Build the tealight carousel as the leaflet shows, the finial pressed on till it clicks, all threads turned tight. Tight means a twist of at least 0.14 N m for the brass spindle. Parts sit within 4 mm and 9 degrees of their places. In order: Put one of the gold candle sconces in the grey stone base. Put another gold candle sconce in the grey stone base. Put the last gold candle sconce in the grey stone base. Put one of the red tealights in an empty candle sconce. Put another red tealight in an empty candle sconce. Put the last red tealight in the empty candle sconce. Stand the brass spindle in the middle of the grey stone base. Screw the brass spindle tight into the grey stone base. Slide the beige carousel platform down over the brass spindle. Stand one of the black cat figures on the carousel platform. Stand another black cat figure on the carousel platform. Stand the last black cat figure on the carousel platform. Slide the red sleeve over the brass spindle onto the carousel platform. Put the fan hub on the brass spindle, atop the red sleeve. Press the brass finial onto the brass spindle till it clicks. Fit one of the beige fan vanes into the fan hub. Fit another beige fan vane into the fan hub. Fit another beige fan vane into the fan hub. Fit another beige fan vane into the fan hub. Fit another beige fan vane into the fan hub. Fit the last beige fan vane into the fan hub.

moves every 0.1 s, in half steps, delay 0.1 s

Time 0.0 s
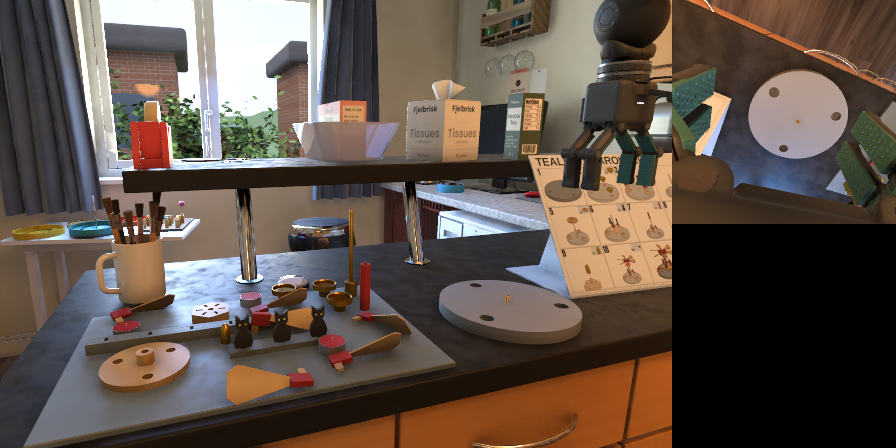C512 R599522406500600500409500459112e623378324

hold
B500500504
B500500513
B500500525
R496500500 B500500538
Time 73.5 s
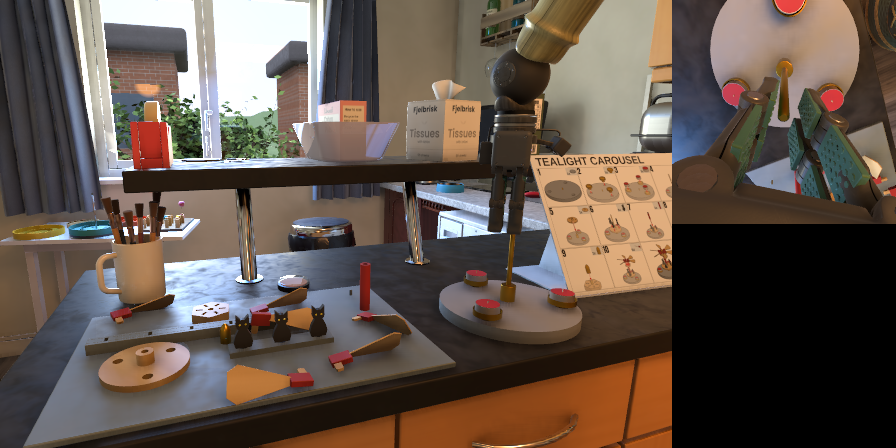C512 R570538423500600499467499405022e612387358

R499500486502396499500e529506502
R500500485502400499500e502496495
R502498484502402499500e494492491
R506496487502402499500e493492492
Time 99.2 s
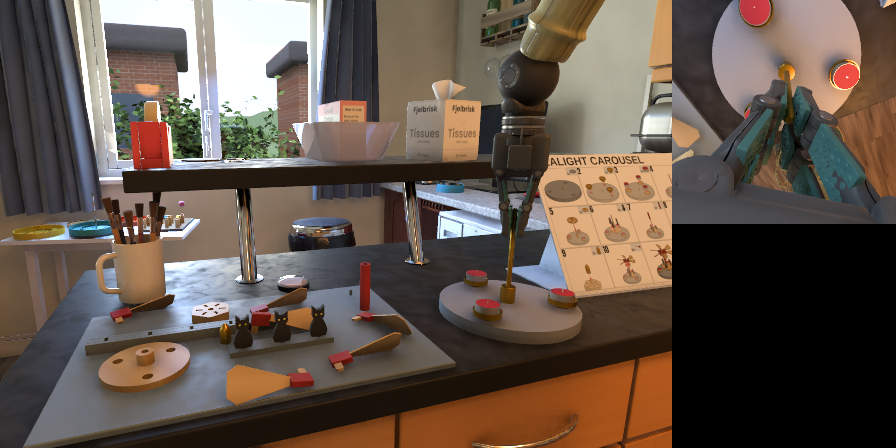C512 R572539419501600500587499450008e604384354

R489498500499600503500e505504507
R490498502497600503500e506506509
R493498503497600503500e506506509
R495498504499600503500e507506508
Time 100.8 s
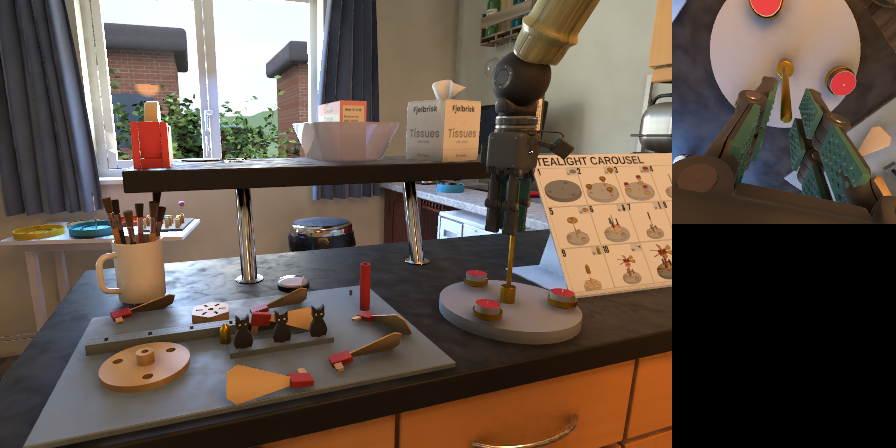C512 R571539424499600500430499428034e605386357

hold
hold
R501502497499498498500
R502506495494492491500
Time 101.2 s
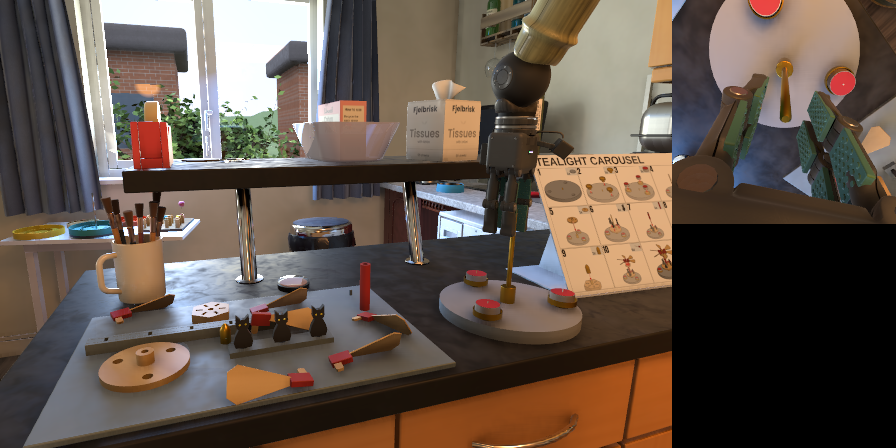C512 R571539424499600499430499428039e605386357

R502512493487484484500
R505524491478472472500
R511532489473464459500
R513532489473460453500
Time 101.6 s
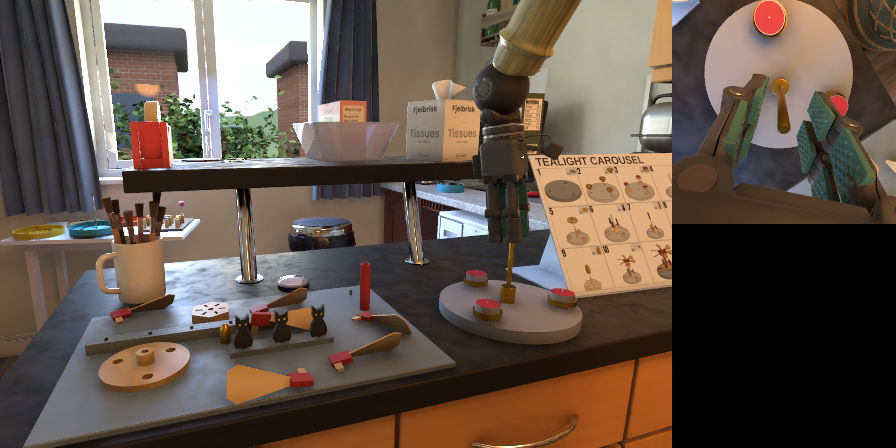C512 R572543422517598488443500418039e598390361

R511528489476456449500
R508530493480454450500
R501536497485454452500
R496542500491452454500
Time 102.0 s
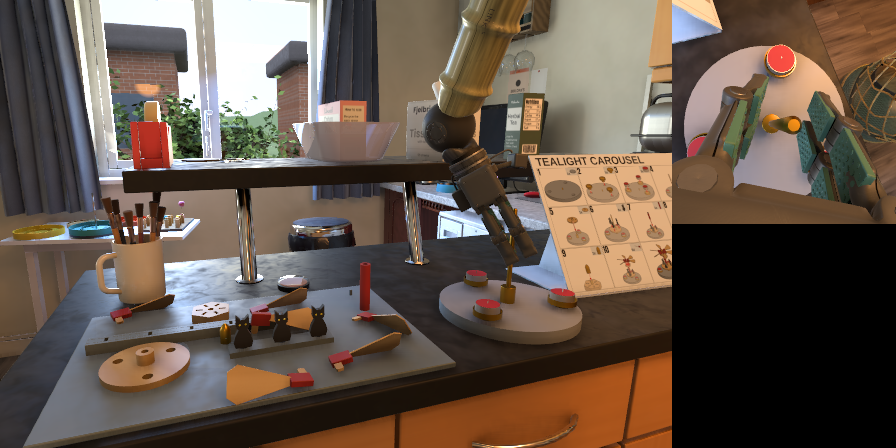C512 R575550421555582485473500404039e570400366

R494544500496452457500
R493540498500454461500
R495536498502458471500
R497534497503462486500
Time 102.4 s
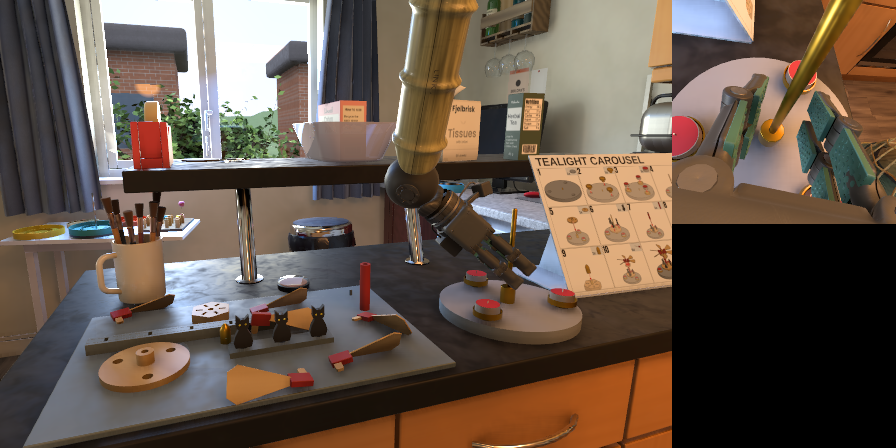C512 R574559422579561506507500400039e539416362

R499532498503466497500
R499524498502474499500
R499516498500482500460
hold
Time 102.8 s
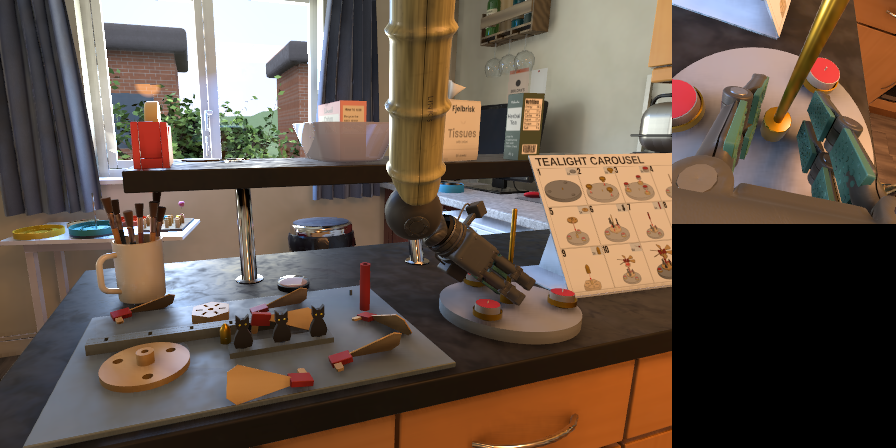C512 R574565421578557524529500404039e525423355

hold
hold
hold
R502500493498512501500
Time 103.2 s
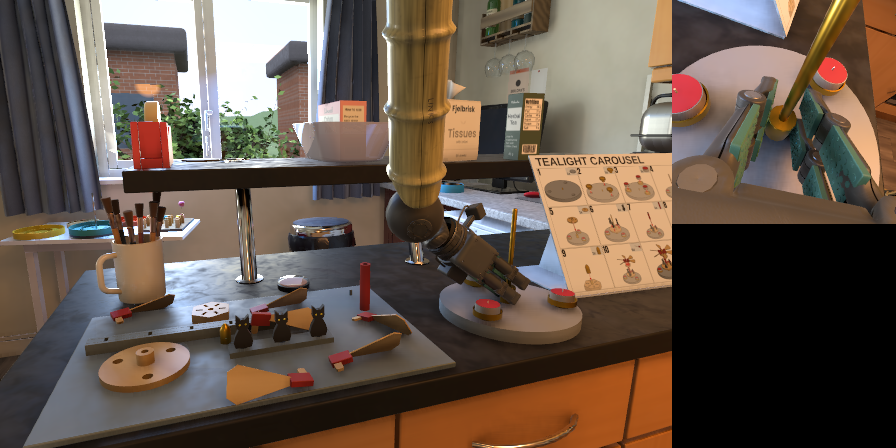C512 R573566422578557526532500405024e524424354

R502500493498526501500
R503500492498538501500
R503500492500544500500
R503500492500546500500
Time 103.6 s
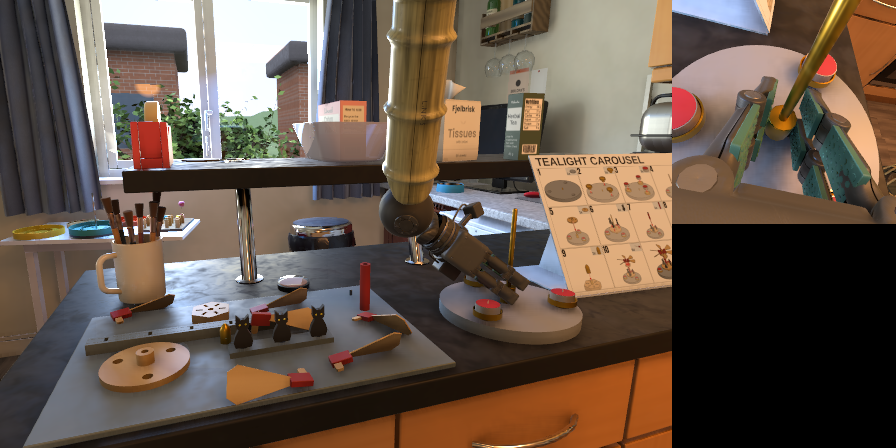C512 R573566422581558510512500401024e529424360

R505500491500548500500
R505500491500548500500
R505500491500548500500
R505500491500548500500
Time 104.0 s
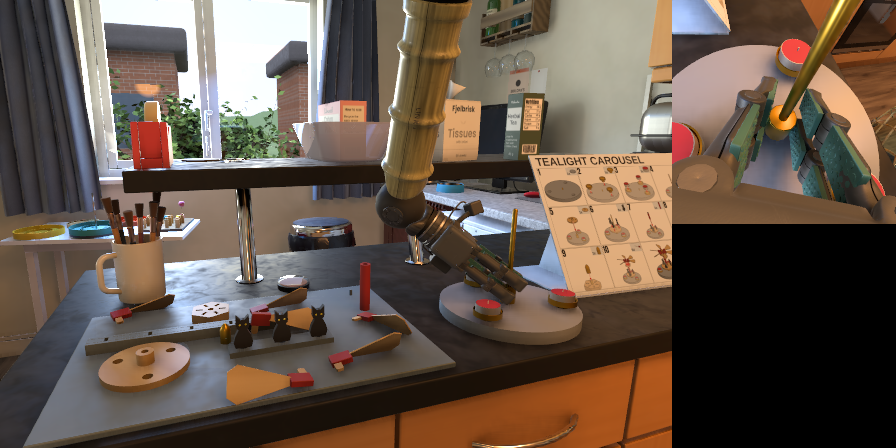C512 R573566422580558482477501403024e538427370

R505500491498548501500
R505500491497548499500
R505500491499546498500
R505500490499538498500e553514537
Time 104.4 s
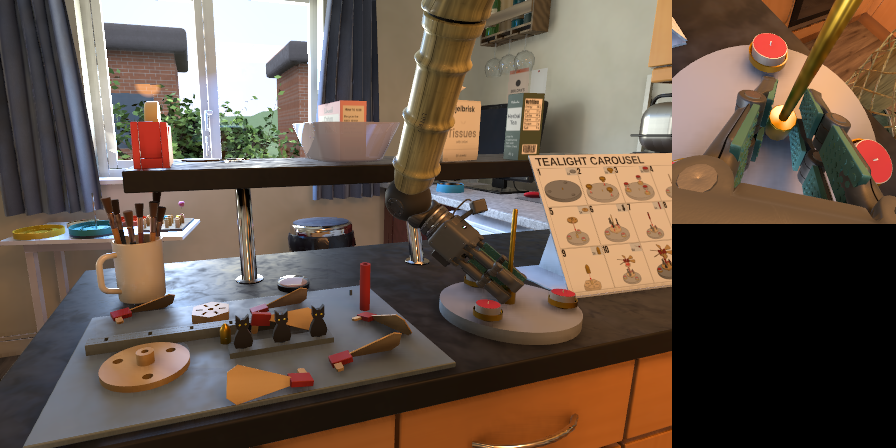C512 R573566422568558455445500416024e547432379

R505500490500528500500e561506536
R505500490498516501500e541502523
hold
hold
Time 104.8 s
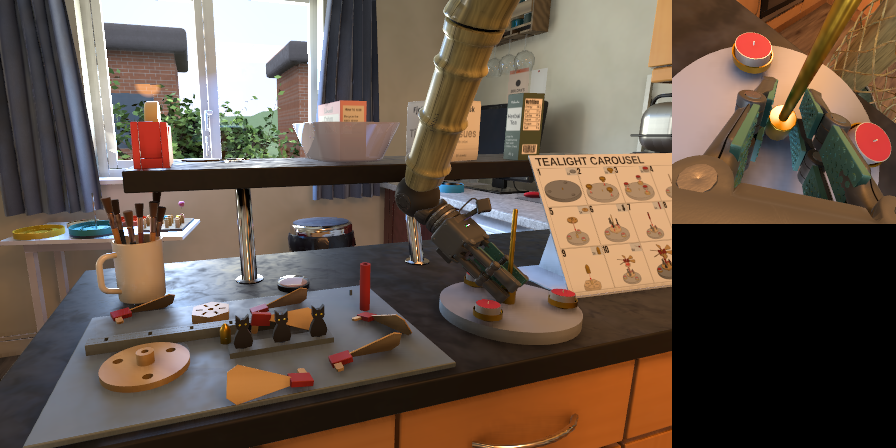C512 R573566422560558445432501427024e557433386

R503500490497502499512
hold
hold
R499498498
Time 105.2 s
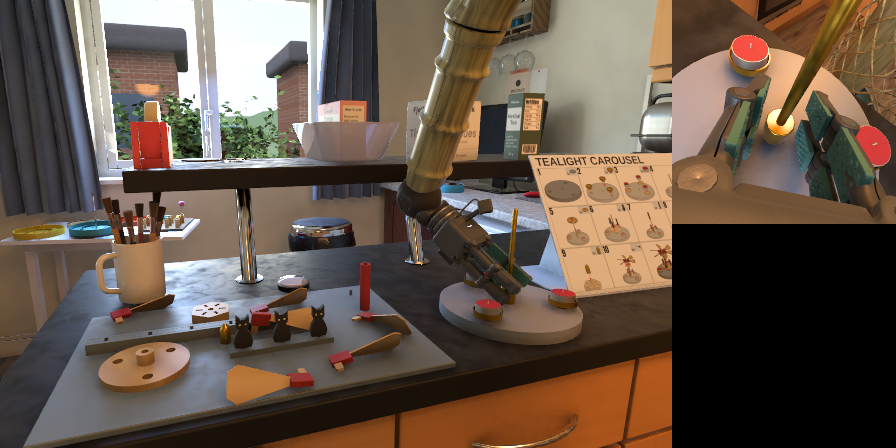C512 R574566421560557444432501427036e557434386

hold
R499498498500492500500
R501498497500480500500
R499498498500466500500
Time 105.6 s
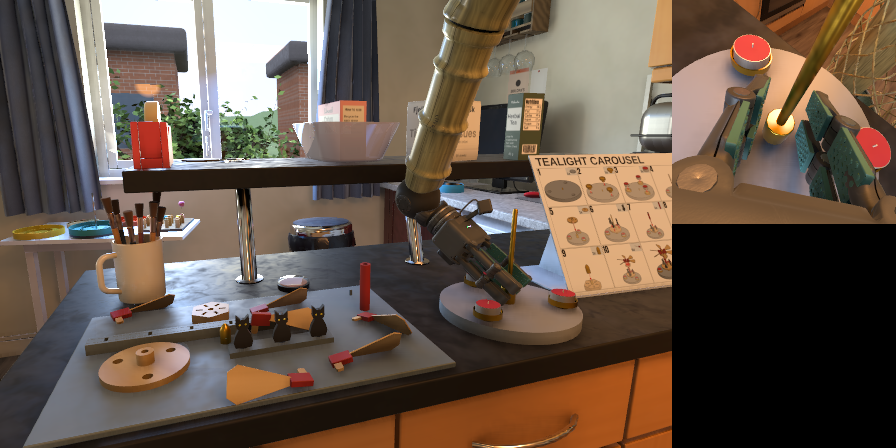C512 R574566421562557447435500424036e556434386

R497498499502452499500
R497498499502444499500
R499496496500444500500
R499496496501444502500
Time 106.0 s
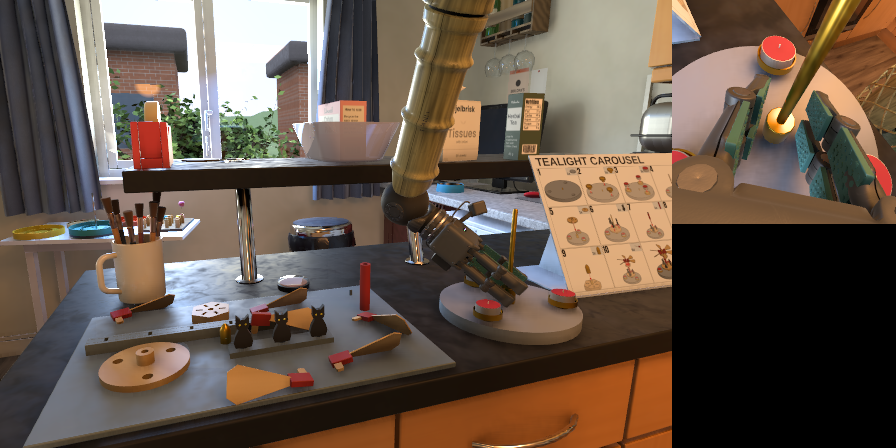C512 R574566422576557468461500408036e548430379

R497498499501444502500
R497498499502442499500
R497498499502444499500
R499498496500450500500
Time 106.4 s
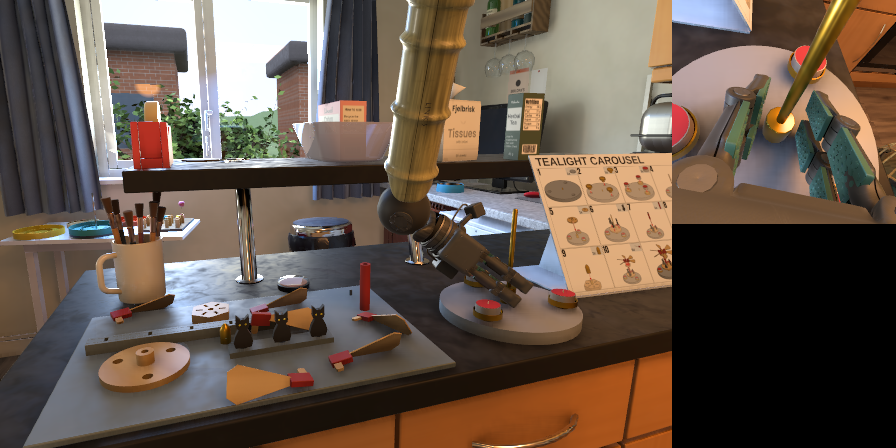C512 R574566421582557506507500400036e538424368

R499498498501460502464
R499498498501476502500
R499498498500490500500
hold
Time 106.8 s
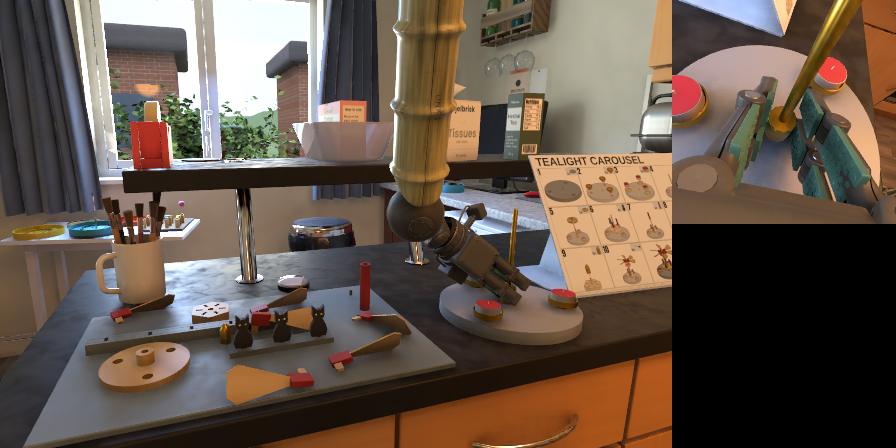C512 R573566422577558526532500405024e530421358

hold
R500500496500508500500
R500500496500518500500
R500500496500530500500
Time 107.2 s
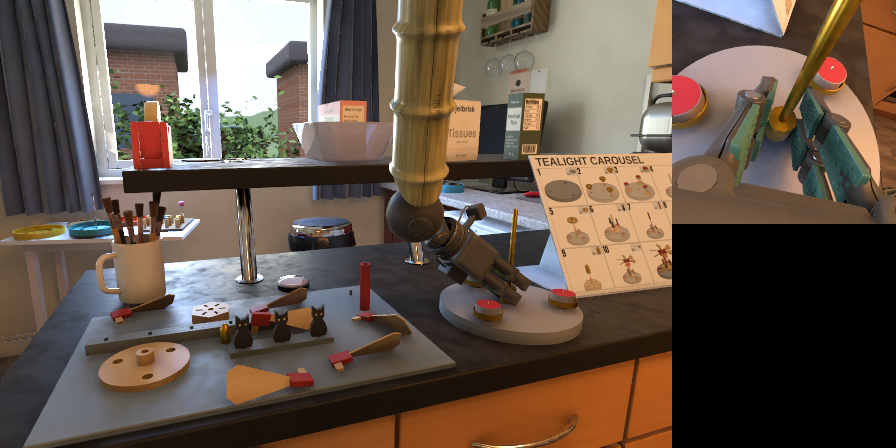C512 R573566422578558524529500404025e529422358

R501498497500542500500
R503498497500548500500
R503500497500548500500
R503500497502546499500
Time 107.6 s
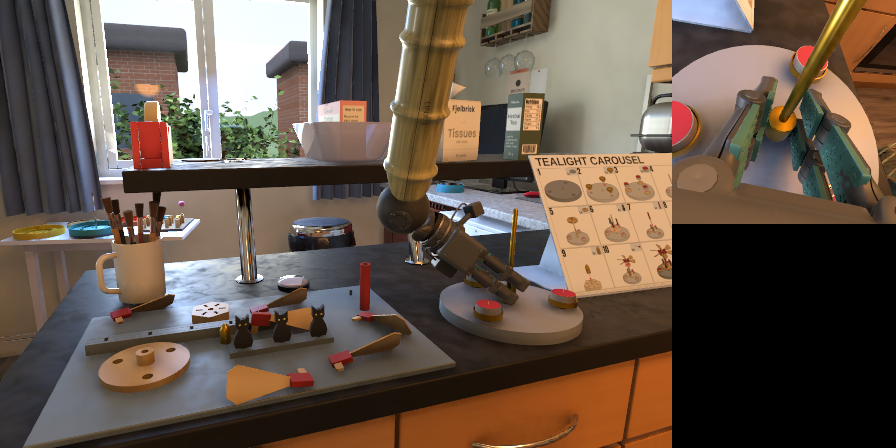C512 R573566422582558498498499400025e538424367

R502500495502546499500
R502500495502548499500
R502500495502548499500
R502500495502548499500
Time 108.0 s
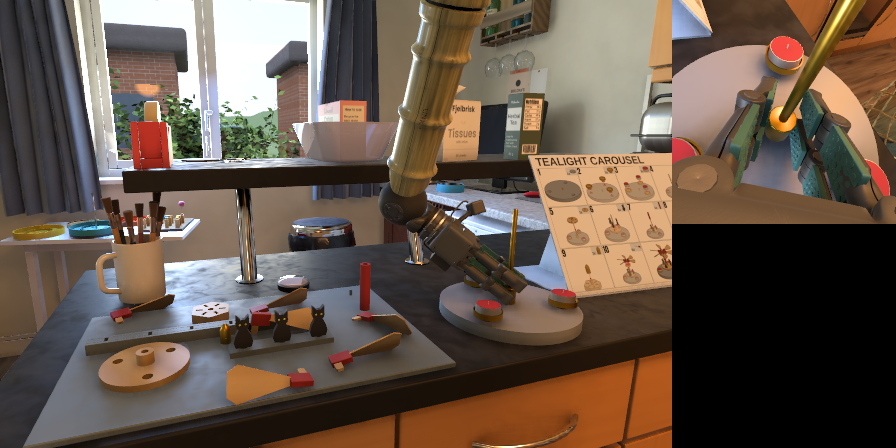C512 R573566422576558471464500407025e546428377

R504500494499548498500
R504498494499542498500
R504498494499534498500
R502498493499522498500
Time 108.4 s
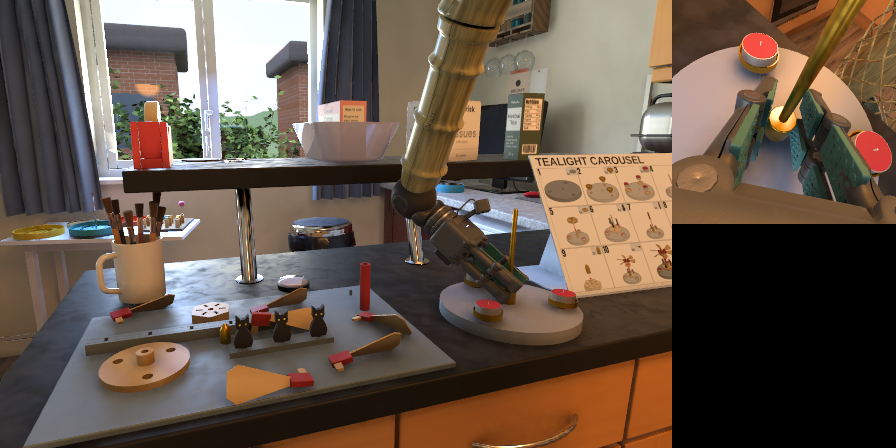C512 R573566422563558448437500423025e554432384

hold
hold
R502498493500502500511
hold
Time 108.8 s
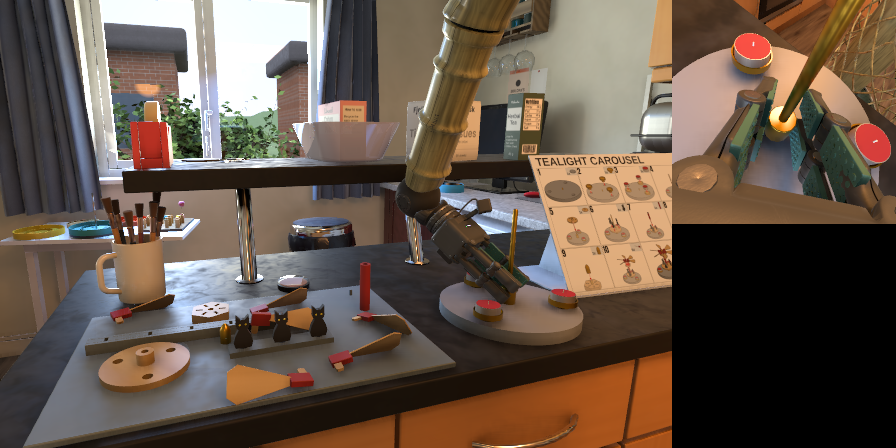C512 R573566422560558444432500427025e557434386

hold
R499500498
R499500498499498498500
R499500498499486498500
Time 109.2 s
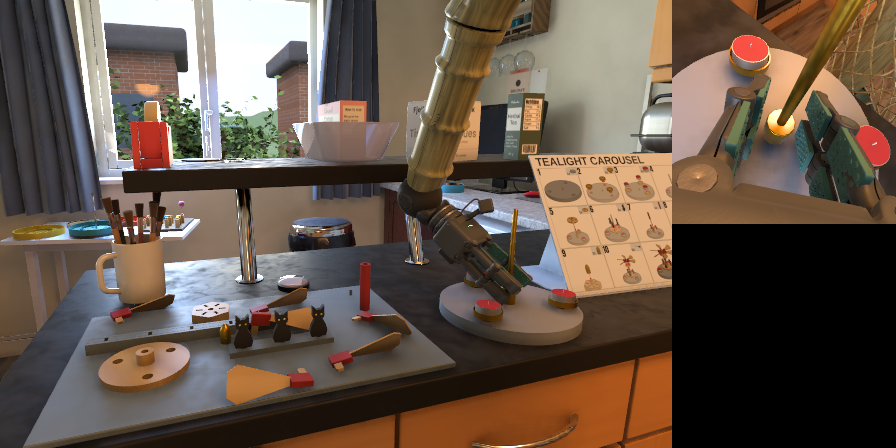C512 R574566421560557444432500427036e557433386

R499498498500472500500
R499496498500458500500
R497496499502448499500
R497498499502444499500
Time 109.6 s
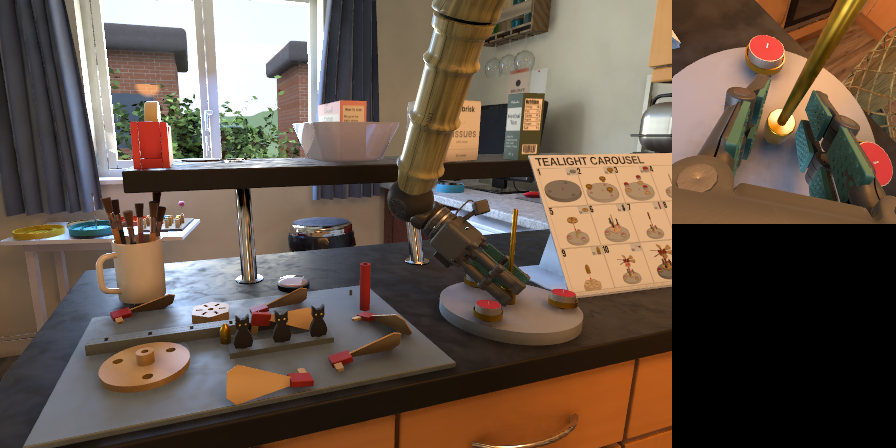C512 R574566421572557460451500413036e552432382

R499498498500444500500
R499498498501444502500
R499498498501444502500
R497498499502444499500
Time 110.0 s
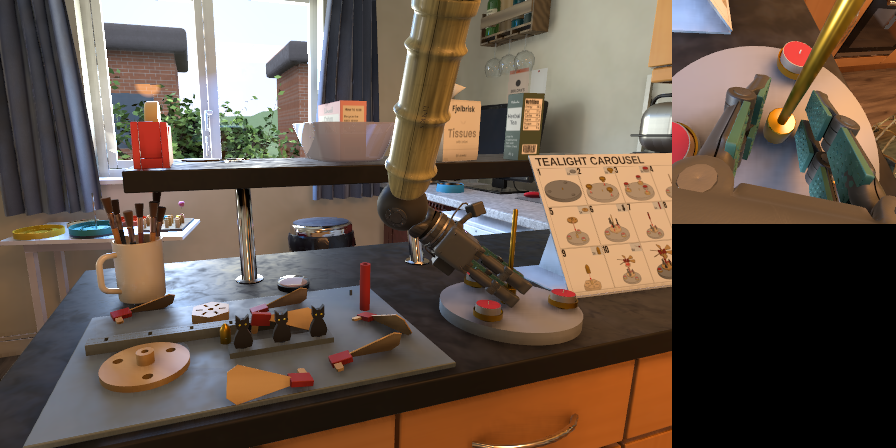C512 R574566421581558492491500400036e541426372

R497498497502446499500
R497498497500454500500
R499498498500466500464
R502498499501482502500
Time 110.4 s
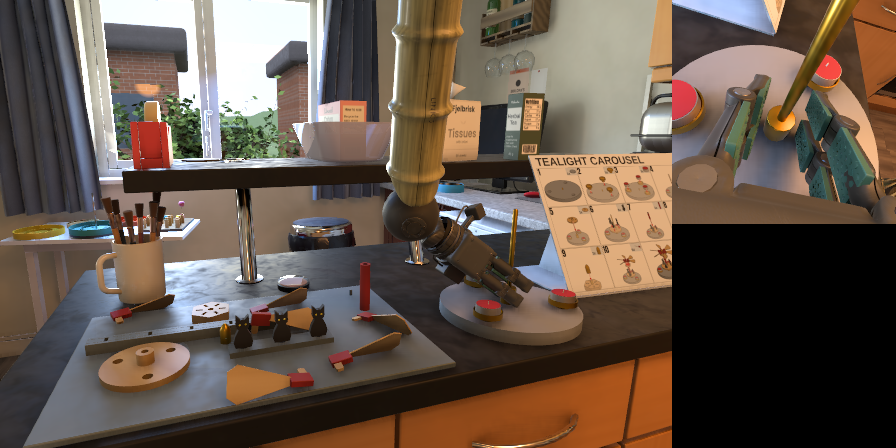C512 R573566421579557522528499404036e531422360

hold
R500500500500500500500
hold
hold
